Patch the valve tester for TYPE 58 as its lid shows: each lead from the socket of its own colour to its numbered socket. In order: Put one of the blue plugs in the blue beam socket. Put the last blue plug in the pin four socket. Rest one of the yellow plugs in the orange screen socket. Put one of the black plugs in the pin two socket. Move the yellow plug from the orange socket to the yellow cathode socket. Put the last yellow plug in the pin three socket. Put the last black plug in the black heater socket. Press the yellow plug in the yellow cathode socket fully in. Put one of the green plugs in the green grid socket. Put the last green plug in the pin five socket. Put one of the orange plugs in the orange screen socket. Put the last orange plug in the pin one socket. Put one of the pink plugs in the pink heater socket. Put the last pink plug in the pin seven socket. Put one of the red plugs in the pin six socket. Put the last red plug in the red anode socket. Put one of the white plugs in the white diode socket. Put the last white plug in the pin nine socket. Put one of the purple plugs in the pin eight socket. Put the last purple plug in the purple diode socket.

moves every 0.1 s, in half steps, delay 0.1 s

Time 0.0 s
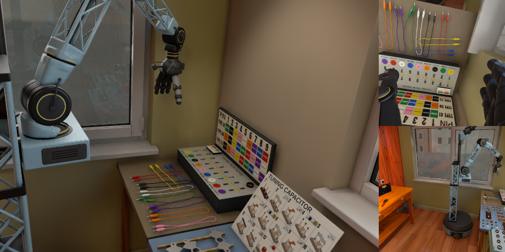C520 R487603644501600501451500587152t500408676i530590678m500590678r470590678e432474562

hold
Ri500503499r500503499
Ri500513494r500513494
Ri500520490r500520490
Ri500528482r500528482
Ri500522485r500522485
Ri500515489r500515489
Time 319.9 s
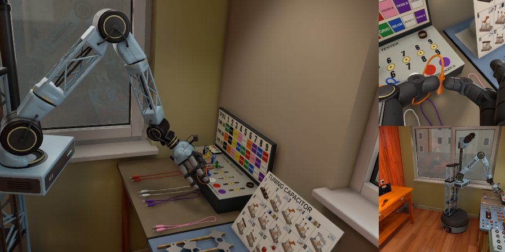C520 R533670585580559491481510402004t500484657i530594677m500512659r470594676e432524572

R545480524472510446500
R545488521472510446500
R539500522476508451500
R533512520478506458500
R524526515483504468500
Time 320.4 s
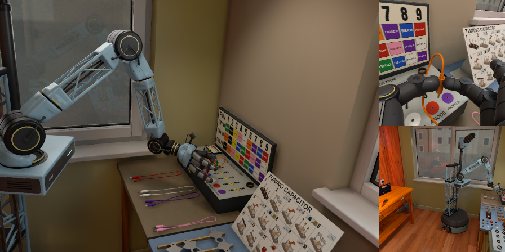C520 R545664590595511473473499404004t500484657i530594677m500512659r470594676e443551598

R516538508488504477500
R509546505e520572535
R503550503497500495500
R500544503m500483490
R500540500
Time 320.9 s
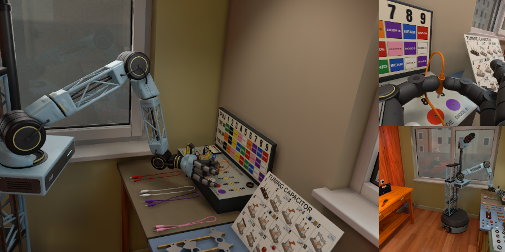C520 R548674591595496470470495405004t500484657i530594677m500512659r470594676e448569607

R500528500
R498520499t500512494m500480488
R500508500
hold
R500500500
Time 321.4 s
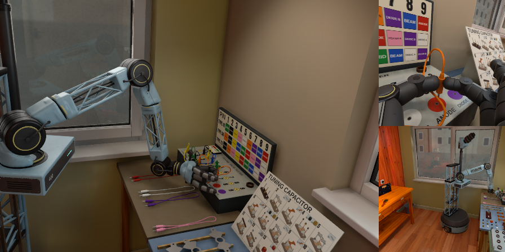C520 R548680591595496470470495405004t500484657i530594677m500512660r470594676e450573607

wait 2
R500502500501498506500
R500504503500496513500
R500506503499494517500
R499508502497494519500
R500510500497494513500
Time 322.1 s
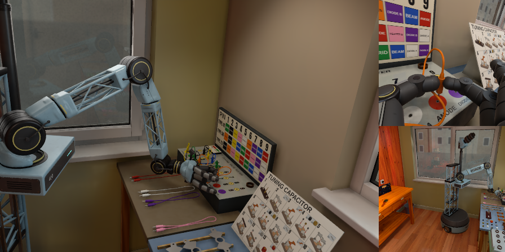C520 R548681592596503472473493404004t500484657i530594677m500512660r470594676e449569605

R500508500
R503512500
R507512498
R505510497
R501506498
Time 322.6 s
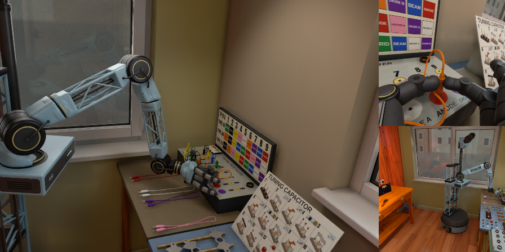C520 R549684592596508475476490403004t500484657i530594677m500512660r470594676e450568604

R497506500
hold
hold
R497500500
R497492500
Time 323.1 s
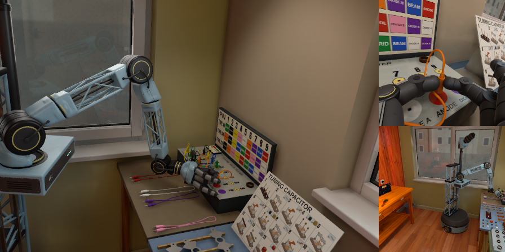C520 R549684592596508475476491403004t500484657i530594677m500512660r470594676e450568604

R500488500
R500486500
R500492500
hold
hold
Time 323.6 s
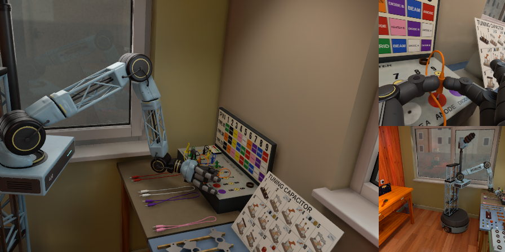C520 R549682592596508475476490403004t500484658i530594677m500512660r470594676e449566603

hold
R497500500497500487500
R496502502496500476500
R495508503497500482500
R497510500
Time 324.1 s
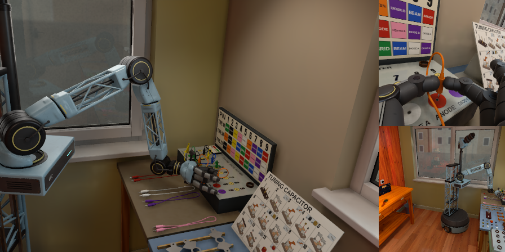C520 R549682592597500475475491404004t500484658i530594677m500512660r470594676e450571606

R503508497
R504512498
R501508498
R498504499e496506507
hold
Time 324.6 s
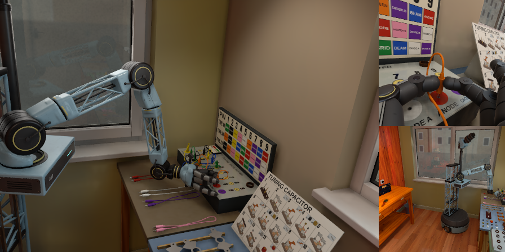C520 R549684592597497475475491404004t500484658i530594677m500512660r470594676e451576608

hold
hold
R497502500
R496502502
R496504502
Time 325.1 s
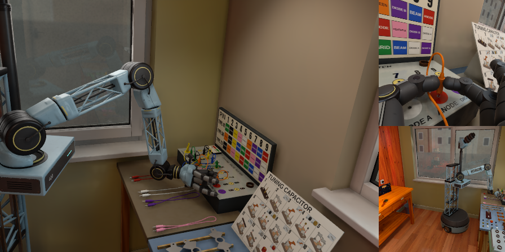C520 R548685592597497475475491404004t500484658i530594677m500512660r470594676e450576608

R497506500
R501508498
R504510498
R505508497
R505506497
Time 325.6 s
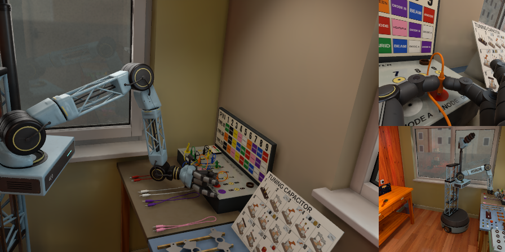C520 R549686592597497475475491404004t500484658i530594677m500511660r470594676e451577608

R501504498
R498504499
R497504500
hold
hold
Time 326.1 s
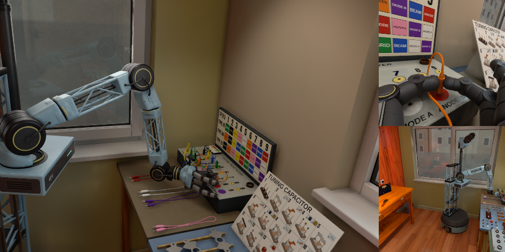C520 R549686592597497475475491404004t500484658i530594677m500511660r470594676e451577608

Rt500513493m500479488
R501502498500498500500t500508495i500508496m500486491r500508497
R501502498500496503500t500499499i500517491m500499497r500516491
R501500498501492506500t500492501i500521487m500509500r500522487
R501500498503484513500t500491501i500523484m500511500
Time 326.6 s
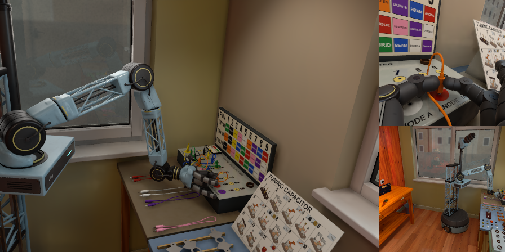C520 R549686592597498477477491403006t500483658i530605671m500512659r470605671e451577608

R501498498503476518500t500492501i500515489m500511501r500513491
R501494496502472523500t500494500i500510492m500505501r500510492
R500496497501468527500i500503497m500501500
R501496498500466531500m500499500
R503496497499466533500i500501499
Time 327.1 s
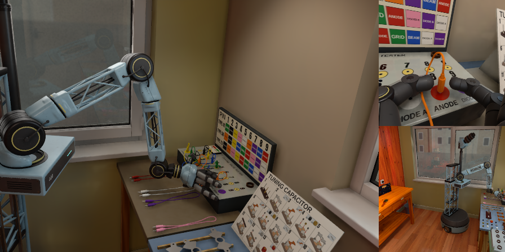C520 R549686593598519503505491401025t500474658i530622659m500522660r470624657e451562597

R503496497495468537500t500501500i500504496e492426434
R501498498494470542500t500502500
R501496498490474546500i500504496
R502498494486480548500t500502500
R503496497486488548500i500503498
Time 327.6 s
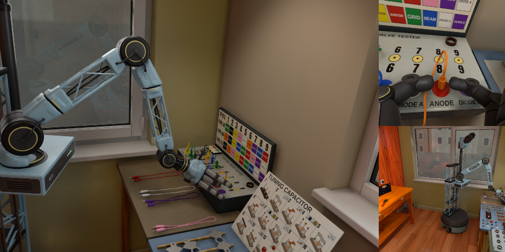C520 R549687593584550521530491405023t500475658i530622659m500522660r470624657e450547583

R503496500486496548500
R504494498484504547500
R504496498486512545500
R503496500486518545500
R501498498489526545500
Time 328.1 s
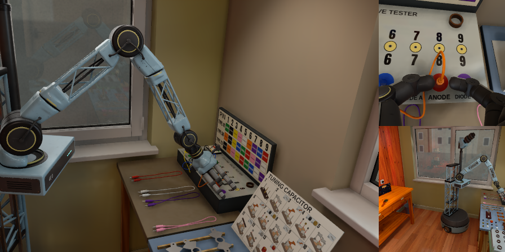C520 R550687592557581512531492405022t500476658i530624657m500522660r470624657e445536572

R502498501490532544500e508520525
R502500501491540545500
R503502500494546545500
R502502501500548541500
R502502501501548537500
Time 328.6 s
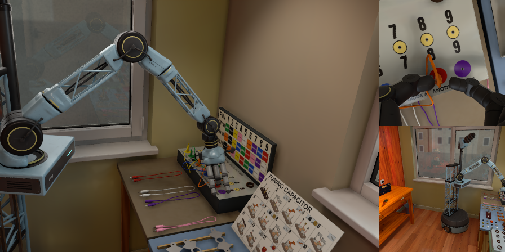C520 R549687591518598492496493400022t500476658i530625657m500522660r470624657e450544578

R503502500500538528500
R502504501500526518500m500499500
R502504501501514508500t500504500m500496500
R500500500t500505500m500495500
Rm500495500
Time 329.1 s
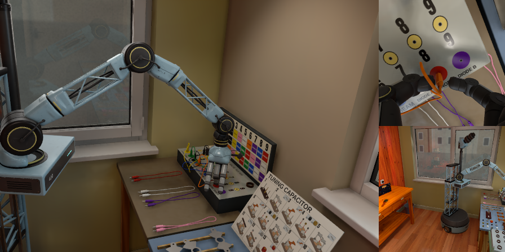C520 R549687591502600491476491403019t500478658i530625657m500520660r470624657e455552579

Rt500504500m500495500
Rt500499500m500495500
Rm500495500
Rt500499500m500499500
Rt500504498i500498502m500495497r500498502
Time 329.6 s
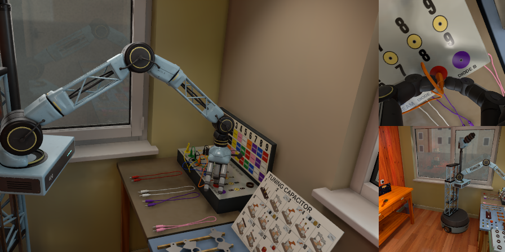C520 R549687591502600491477491403011t500479658i530625657m500513660r470624657e455552579

Rt500510495i500493506m500488493r500493506
Rt500514492m500482488
R500500500t500512493i500492506m500483489r500492506
Rt500513493i500492506m500482489r500492506
Ri500492506m500482490r500492506
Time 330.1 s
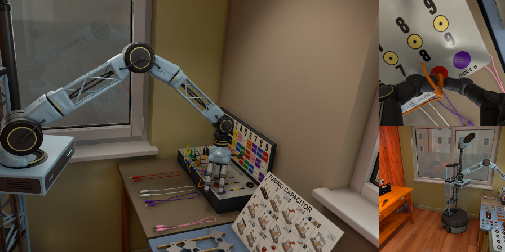C520 R549687592502600491477492403007t500482657i530617663m500512659r470616663e455552579

Ri500492505r500492505
Ri500492505r500492505
R500498497i500492505r500492505
R498494499i500492505r500492505
R498486499498500499500i500492505r500492505
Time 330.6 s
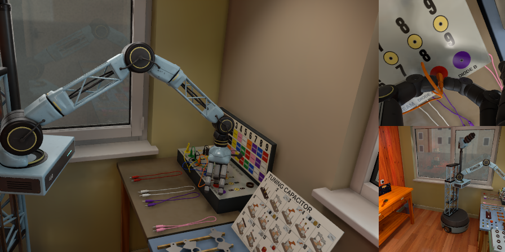C520 R549687591502600491477492403006t500482658i530604672m500511659r470603672e455552579

R498474499
R498460499498500496500
R500452500
R497446503498500499500
R496442505
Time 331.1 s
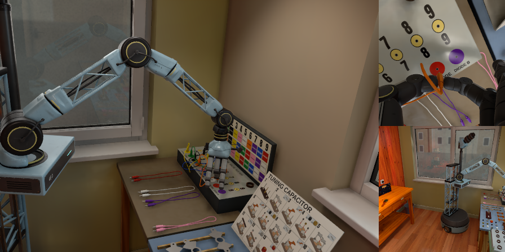C520 R549679591504599490476491403006t500482657i530598675m500512659r470598676e452547579

R485446511500494500500
R475456521500488500500
R456470534499482502500
R442482545500478503500
R431492555502474501500
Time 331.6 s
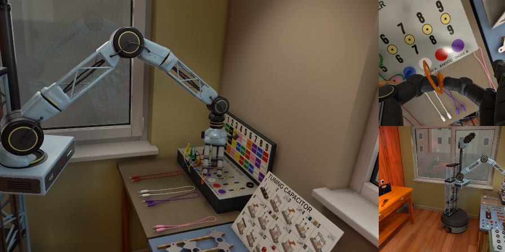C520 R540667598505599490488491401006t500482657i530598676m500512659r470598676e442537580

R427498559502470501500
R433500569502466501500
R443500578502466501500
R457498586500466503500
R469496594500466503500
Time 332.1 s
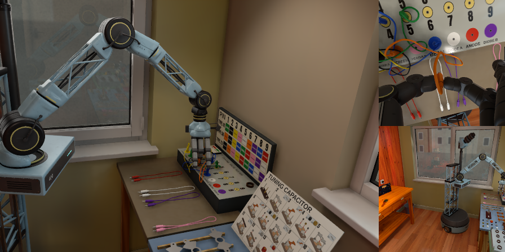C520 R524667617507599493518492402006t500482657i530598676m500512659r470598676e433531584

R478496599502464501500e495510522
R481496598500464500500e498512522
R486494598501464498500
R491494602501466498500
R501498599501468498500
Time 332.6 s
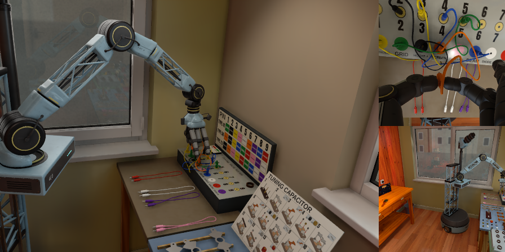C520 R520665643509599495548491413006t500482657i530598676m500512659r470598676e433535591

R510498597500468500500
R523500594500470500500
R533502595501472498500
R537502593501474498500
R540504590501474498500
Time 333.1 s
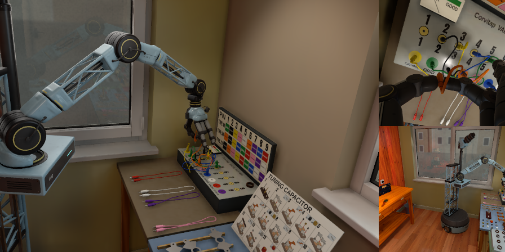C520 R525665666510599497568491428006t500482657i530598676m500512659r470598676e437546600

R536510579501478498500
R530518564501482498500
R521526543501488498500
R514536527501492498500
R507544514
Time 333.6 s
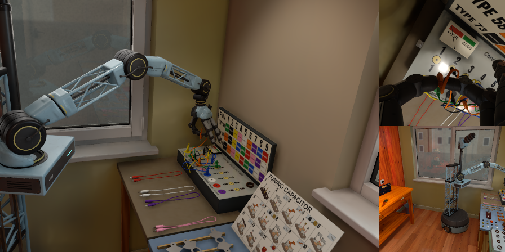C520 R532670684511599498579490440006t500482657i530598676m500512659r470598676e444565609

R501548506
R500542500
R498536499
R500526497
R498518499t500514493m500480488r500500499
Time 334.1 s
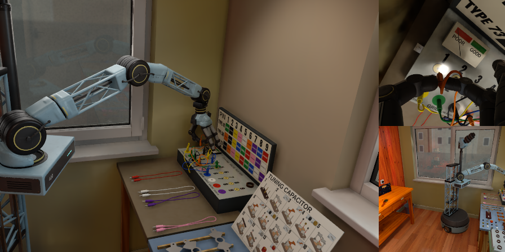C520 R533681685511599499580490441006t500482657i530598676m500512659r470598675e446572612

R500508500501500498500
hold
Rr500496502
hold
hold
R500502500
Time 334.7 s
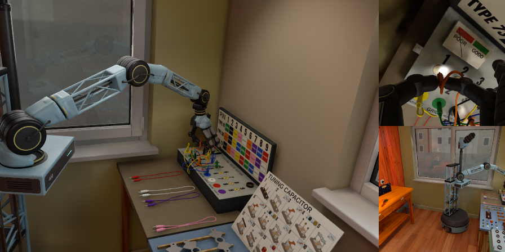C520 R533682685512599499580490441006t500482658i530598676m500512659r470596676e446572612

R499506502503500500500
R499510502
R498510499
R498510499
R501508498
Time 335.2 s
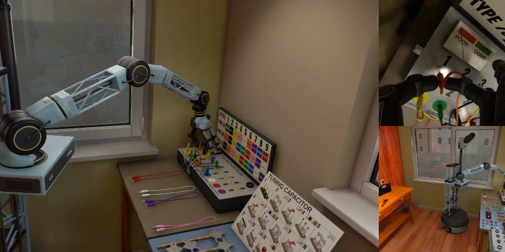C520 R533685685512599500580490441006t500482658i530598676m500512659r470595676e446573612

R501504498
hold
hold
R500508500
R500514500
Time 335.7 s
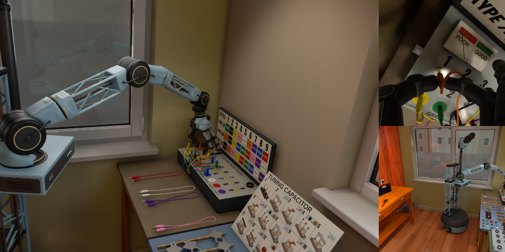C520 R533685685512599500580490440006t500482658i530598676m500512659r470595676e446573612

R500518497
R500520497
R501522498
R503526500
R501528496
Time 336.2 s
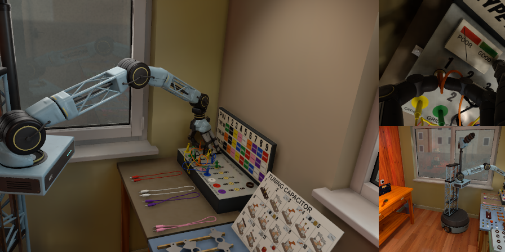C520 R533689685512599501580490440006t500483657i530599675m500512659r470595676e447575612

R498530493
R498530496
R497530497
R500528497
R503528497
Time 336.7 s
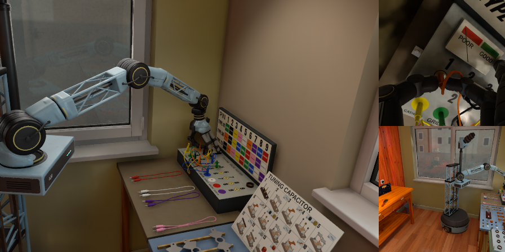C520 R533689685513599501580490440006t500483656i530599675m500513658r470595676e446575613

hold
hold
R504514495t500511495i500502499m500482491r500503498
R502500494t500506498i500509494m500490496r500514492
R501490496t500497501i500520486m500503501r500522487
R499482494t500491501i500519487m500511502r500521487
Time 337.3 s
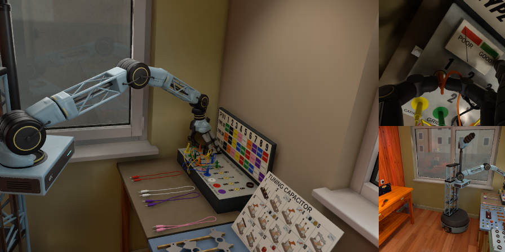C520 R533689685513599500580490440006t500483657i530602674m500512658r470598675e446575613

R495470488t500486502i500516489m500517501r500517487
R487458479t500487501i500509492r500515487
R477456468t500493500m500507500r500508493
R471458460t500498500i500503497r500503498e484432469
R469450459t500501499m500499500e481430466
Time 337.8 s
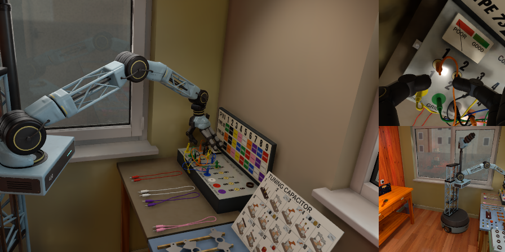C520 R530681681513599501580490440036t500469659i530621660m500528660r470626656e444565609

R472440461i500505496e477432468
R476446470i500505496e479444475
R484460479i500503497
R493480489
hold
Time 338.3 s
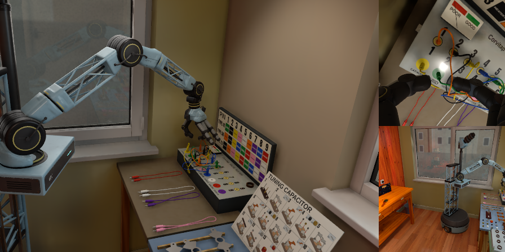C520 R524667672513599501580490440034t500470658i530624658m500528660r470625657e438548601

Ri500503497
hold
R498500499
R495502488500502500500
R492504472500506500500t500502500i500502498m500498500
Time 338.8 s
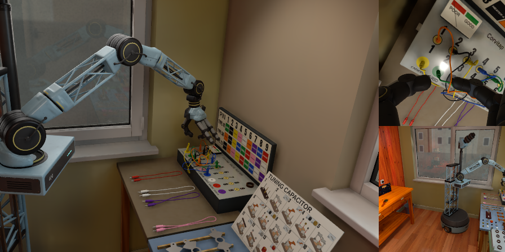C520 R523667672512599500580490440034t500470658i530622659m500527660r470625657e438548601

R485506449501512498500t500505500m500495500
R478510430500518497500
R470516405500524497500t500504500m500495500
R466518391501526496500t500503500
R463522381503528497500t500503500
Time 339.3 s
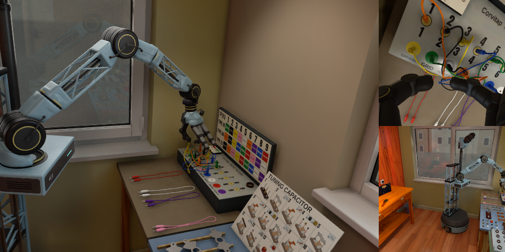C520 R519670657514599499571489431025t500474658i530621660m500523660r470625657e434540596

R462524380503530497500t500499499m500498499
R462528380500530497500t500502498i500500499m500493497r500497503
R461530382500528497500t500501500i500503497m500499500r500499500
R461532382501528496500t500502500i500503497m500498500r500499501
R463532381501528496500t500501501i500503497m500503502r500502498e489476470
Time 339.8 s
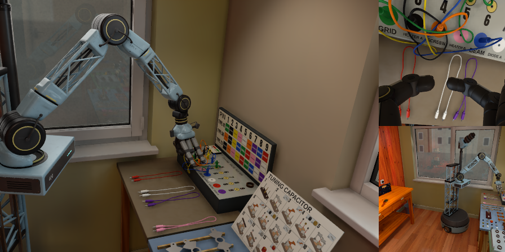C520 R509677626517599497551489414018t500476657i530619662m500517658r470623659e427527587

R462530383501528496500i500503497
R462532383503528497500i500503497
R462532383503528497500i500507494r500502498
R462532383501528496500
R462532383502528494500
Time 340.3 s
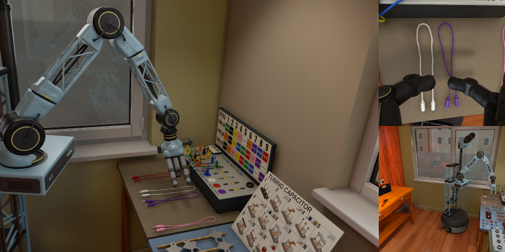C520 R499686595520598496526490404019t500477658i530618663m500520660r470622659e425522579

R462532383504528495500
R463532381507528498500
R462534383508528496500
R461532384507528495500
R463532388503528497500
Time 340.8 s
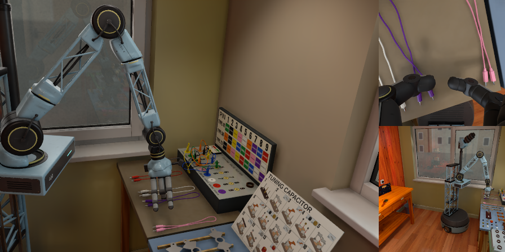C520 R489696560523597495498496400019t500477658i530624657m500520660r470623659e432521563

R468528401498524496500
R474522419495520496500
R480514442494516495500
R488510464493510496500
R494506485
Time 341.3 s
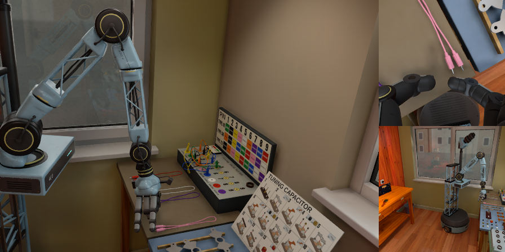C520 R482702539525596489479495402019t500477658i530624657m500520660r470623659e437524559

hold
hold
hold
R500500500
hold
